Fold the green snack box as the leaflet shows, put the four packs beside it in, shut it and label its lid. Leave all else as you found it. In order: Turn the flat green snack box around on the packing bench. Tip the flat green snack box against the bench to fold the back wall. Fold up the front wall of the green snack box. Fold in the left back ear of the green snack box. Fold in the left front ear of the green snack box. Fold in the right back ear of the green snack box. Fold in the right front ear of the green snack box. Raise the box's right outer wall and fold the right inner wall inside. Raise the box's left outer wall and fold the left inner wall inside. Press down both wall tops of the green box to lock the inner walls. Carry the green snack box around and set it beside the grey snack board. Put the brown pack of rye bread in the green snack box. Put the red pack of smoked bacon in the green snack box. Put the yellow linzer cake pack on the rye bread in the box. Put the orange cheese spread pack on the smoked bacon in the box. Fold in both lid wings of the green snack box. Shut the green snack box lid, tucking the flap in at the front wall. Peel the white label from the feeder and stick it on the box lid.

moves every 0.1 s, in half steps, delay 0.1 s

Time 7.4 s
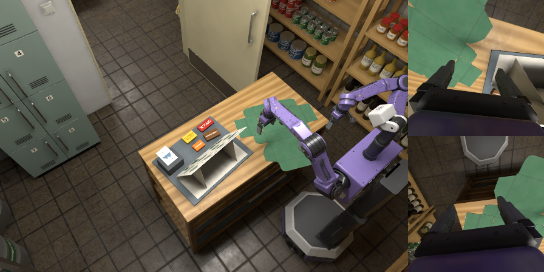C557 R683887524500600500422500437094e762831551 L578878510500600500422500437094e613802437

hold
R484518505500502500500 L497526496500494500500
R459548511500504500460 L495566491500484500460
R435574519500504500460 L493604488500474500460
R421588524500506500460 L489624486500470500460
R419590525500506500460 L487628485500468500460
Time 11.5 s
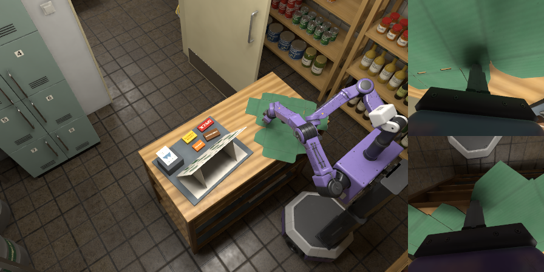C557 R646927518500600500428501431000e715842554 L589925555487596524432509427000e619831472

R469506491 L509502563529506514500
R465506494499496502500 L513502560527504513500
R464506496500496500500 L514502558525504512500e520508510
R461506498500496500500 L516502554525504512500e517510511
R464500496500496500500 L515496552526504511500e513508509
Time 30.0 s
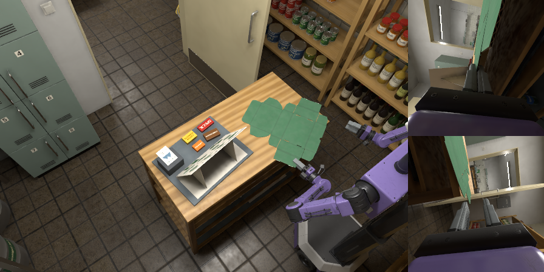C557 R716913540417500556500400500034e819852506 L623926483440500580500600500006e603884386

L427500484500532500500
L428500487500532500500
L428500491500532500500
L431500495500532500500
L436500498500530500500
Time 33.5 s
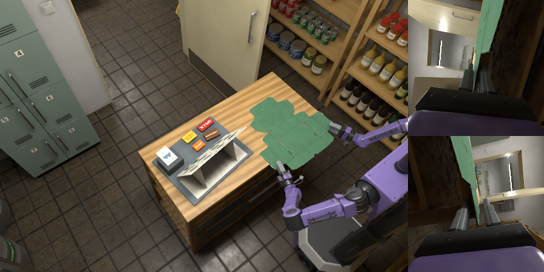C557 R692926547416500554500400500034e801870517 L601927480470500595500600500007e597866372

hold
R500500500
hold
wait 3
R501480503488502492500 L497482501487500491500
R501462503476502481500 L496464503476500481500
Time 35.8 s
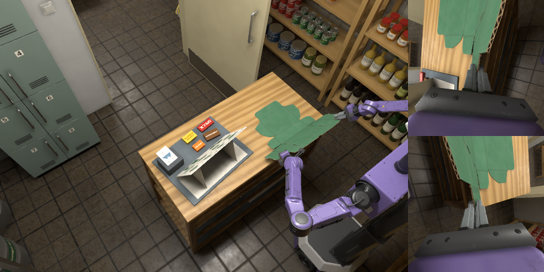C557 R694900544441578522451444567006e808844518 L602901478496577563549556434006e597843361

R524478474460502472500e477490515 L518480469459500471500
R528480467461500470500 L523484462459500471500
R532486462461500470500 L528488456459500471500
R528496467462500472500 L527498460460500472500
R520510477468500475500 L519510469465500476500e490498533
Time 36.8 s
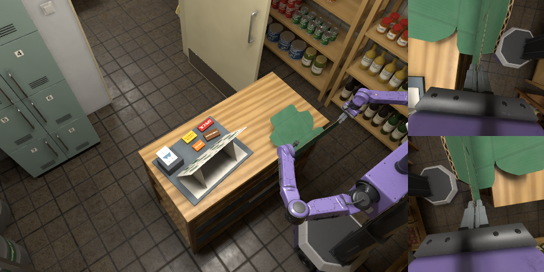C557 R698904538469594483441495580006e795842526 L607906472525594525558506419006e593839376

R488524521
hold
R503498499 L500502496
R511488487504500502500 L507490486503500504500
R520474478507500504500 L515478474504500504500
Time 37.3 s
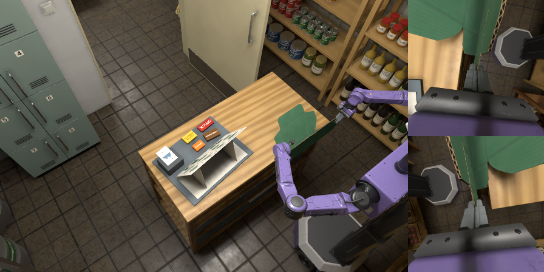C557 R696906540470594482441496581006e792843527 L606908474526594524559504419006e592840379

R526460470510500507500 L520462468509500509500
R528450467515500510500 L522452464513498511500
R520446478520500514500 L513448478519498516500
R504448496526500520500 L500450496526500520500
R487468522531500524500 L479470521531500524500
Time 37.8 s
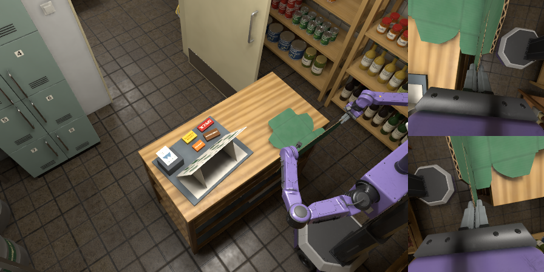C557 R700898534464593492442484580006e801841522 L610900468519593532558516420006e594840369

R474490539534500526500 L465490539534500526500
R472508544536500527500 L463508544535500528500
R473516540536500527500 L465516539537498529500
R480522532538500528500 L472520529537498529500
R485524526538500528500 L478522522537498529500
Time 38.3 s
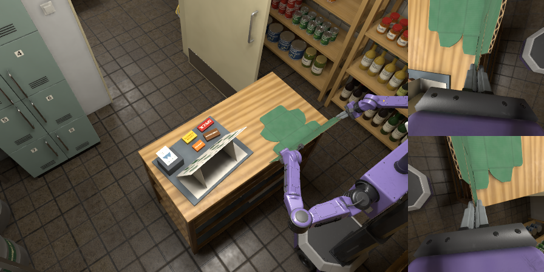C557 R695897542448584514447455572006e806842519 L604899476503584555553545428006e596841363

R489526523538500528500 L480524519537500529500
R489528522538500528500 L480526517537500529500
R494532517538500528500 L484530514536500527500
R498538513538502528500 L487534509536498527500
R501540507536502527500 L489538504536498527500
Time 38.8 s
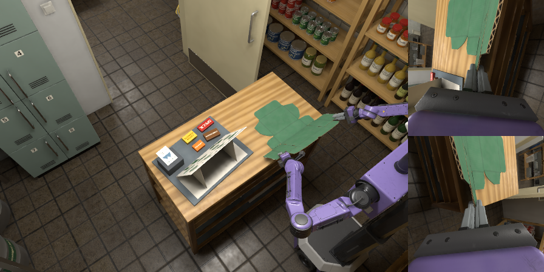C557 R692904546431563536460426554005e810847516 L601905481486563576540574446006e597845359

R504542506536500527500 L491540500537500529500
R504544504536500527500 L494542499537500529500
R505546503538500528500 L495544497537500529500
R509550500538500528500 L496546494536500527500
R511550496538500528500 L501546489538500528500
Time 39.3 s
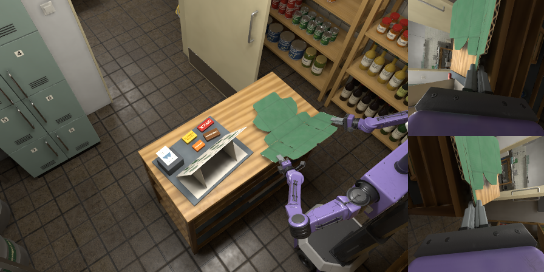C557 R692913546422537550476408531005e809854516 L600914482476537590523592468006e597851361

R512552495537500529500e484554501 L502548487538500528500
R512552495537500529500 L502550487538498528500
R511556496535500528500 L501552489539500526500e499562547
R508556497533500528500 L499550493537500525500e503566548
R508542497524500519500 L499538493527500518500
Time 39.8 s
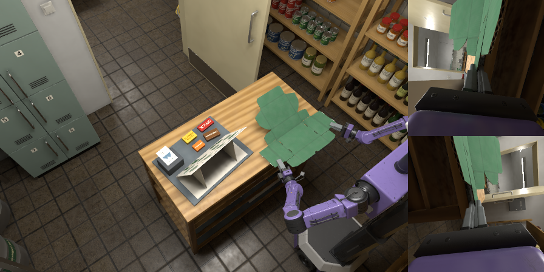C557 R692922545417510555493401509002e805863517 L601923480472510596506599491006e596859368

R508524497514500512500
hold
R504502500
R504500502
hold
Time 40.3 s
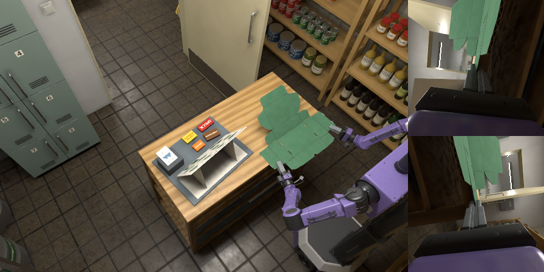C557 R693926544417500555500400500002e801870517 L602926480472500596500600500006e597866373

hold
L495500497
R504500502500500500524
hold
hold
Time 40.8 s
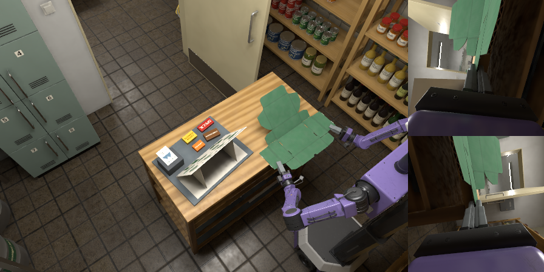C557 R693926545417500556500400500019e801870517 L601927480472500596500600500006e597866373

hold
R516500490
R543500472
R557490461496504500500
R551470460484512501500
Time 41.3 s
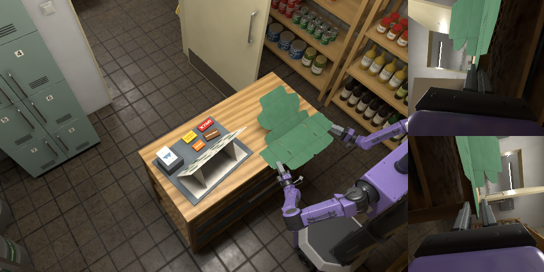C557 R699926541417501556500400501026e804867516 L601927480472500596500600500006e597866372

R530450470474520503500
R508438484467526504500
R489442495465528503500
R476456504463528502500
R468472511463528502500
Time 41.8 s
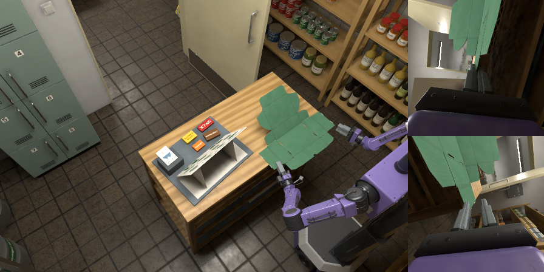C557 R701915538428513568504403522026e809862514 L601926480472500596500600500006e597866372

R462482515462528504500
R458488517462528504500
R457488519462528504500e453520524
R457490519463528502500
R457490519462528501500
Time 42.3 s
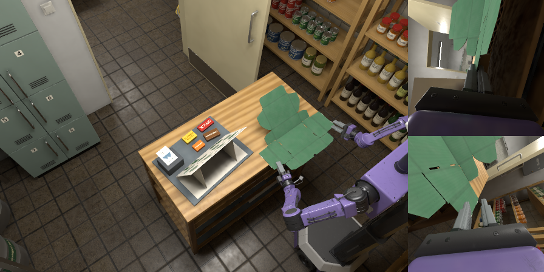C557 R693913541440529575512411544026e802864518 L601926480472500596500600500006e597866372

R457490519462528501500
R457488519462528501500
R457490515462528504500
R454490511462528504500
R454494504462528504500
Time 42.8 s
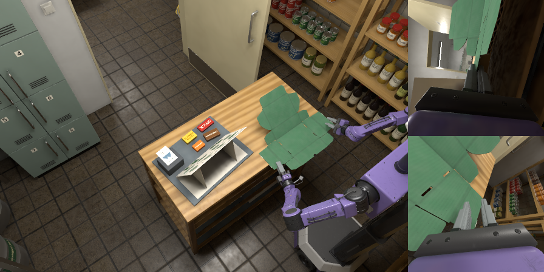C557 R683910545457551574527428564026e787867525 L601927480472500596500600500006e597866372

R453494499463528502500
R452496494463528502540
R452498490462528501540
R450498484461528503540e424512505
R449500482462528504518
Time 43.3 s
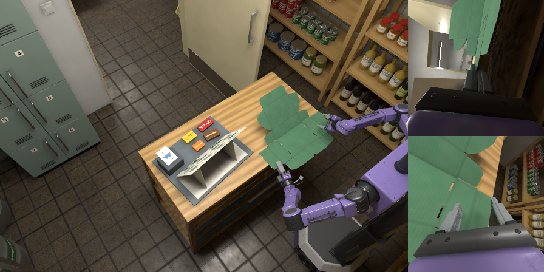C557 R673910545470569565542448574074e771868528 L601927480472500596500600500006e597866372

R450500480462528504500
R450502480463528502500
R450500480463528502500 L500500500500500500520
R448502479463528502500
R448500479462528504500 L505500485
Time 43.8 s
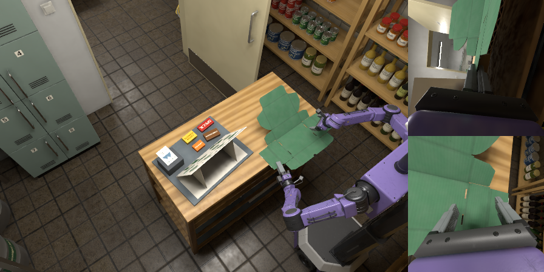C557 R662910541481585550559470575084e755869527 L601927480472500596500600500026e597866372

R451502478462528504500 L513500455
R450500480462528504500 L526502430498500499500
R451500478462528504500 L535508419496500496500
R450510480463528502500 L547520432487500489474
R448526483463526502500 L559540458479500483500
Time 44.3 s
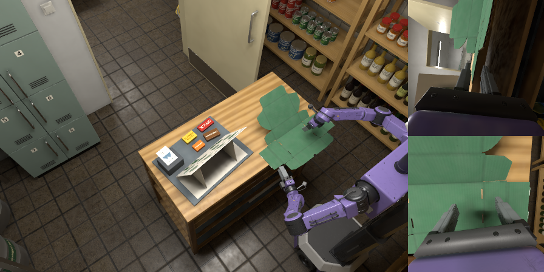C557 R652910537486594530573489568084e744870525 L605927469472502596501600498026e598863367

R458550490470522501500 L575544492476500481500
R472572497e472540466 L591538523478500485500
R488578501 L602522546485500490500e499546551
R497564501 L607508559e504558564
R500546500 L608500566e508564573
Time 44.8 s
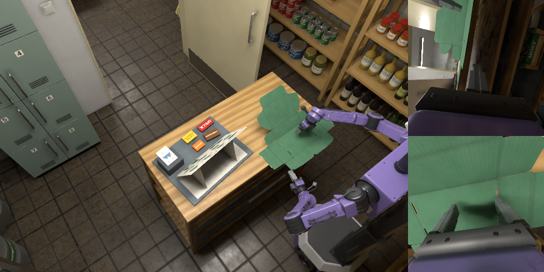C557 R645923535489598516580500560084e735877518 L624934471473519594512598484000e598869371

R502532501 L606496570e515566583
R500524500 L605492572e522566587
L604490574e528564587
R502518501500500500500 L586490560
L552494539
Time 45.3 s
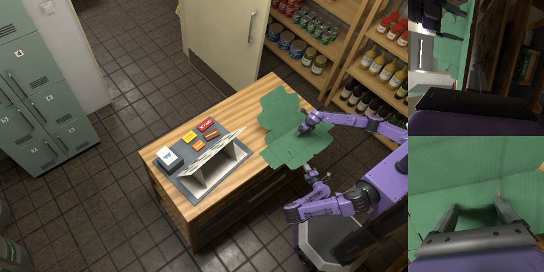C557 R645926535487598517580500560084e735878517 L645933484473519594512598484000e601880385

hold
hold
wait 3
L498502504
L496502504
hold
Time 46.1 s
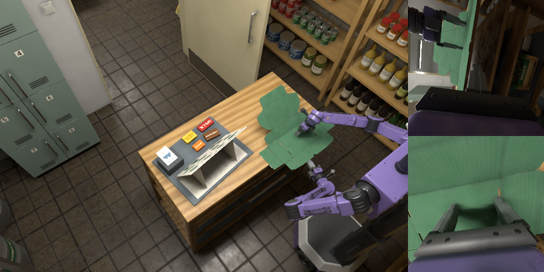C557 R645926535487598517580500560084e735878517 L649932487473519594512598483000e604884391

hold
hold
L496472503489498490500
L494446504478498482500
L493440505468498475500
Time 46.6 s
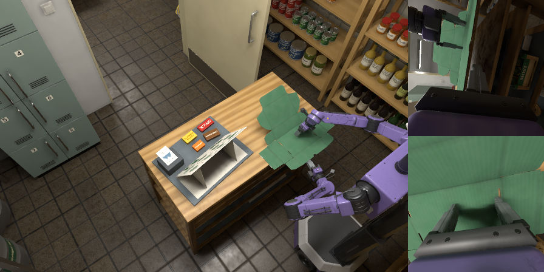C557 R645926535487598517580500560084e735878517 L649930488473522594514597481000e602881391

L495454506464500473500
L496466509463500471500
L496470509463500471500e479452503
L494470513463500471500
L493472514463500471500
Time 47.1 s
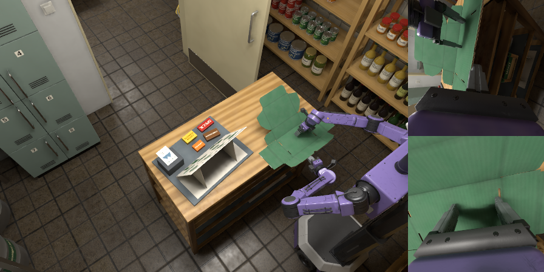C557 R645926535487598517580500559084e735878517 L648922488479551584532584457000e597870391

L491472518463500471500
L489474522463500471500
L486472529463500471500
L479470539465502472500
L472474553465502472500
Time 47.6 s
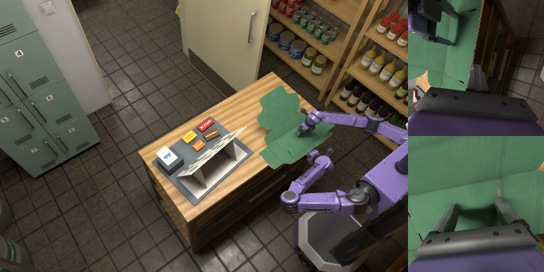C557 R645926535487598517580500559084e735878517 L646917491491573568547563438000e594862394

L463482566465500472500e503476553
L457498574463500471500e508486562
L457512574467500472500e513498564
L468514556477500480500
L480504532
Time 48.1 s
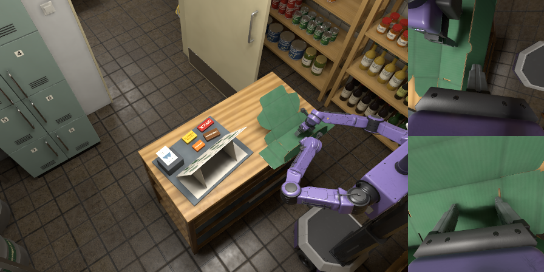C557 R645926535487598518581500559084e735878517 L639915502508589545556534425000e595857405

L490476506
L488448488
L464430473
R502518501 L431432468500496500500
L410452474499484493500
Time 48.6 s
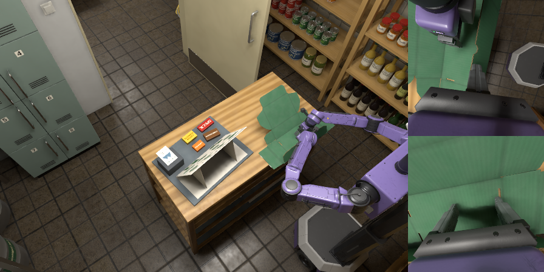C557 R645926535487598517581500559084e735878517 L636909503512590541558527423000e594853405

L409476486498472486500
L420496499496462480500
L433510509497458479500
L443516512495458478500
L446518514497458479500e502518496
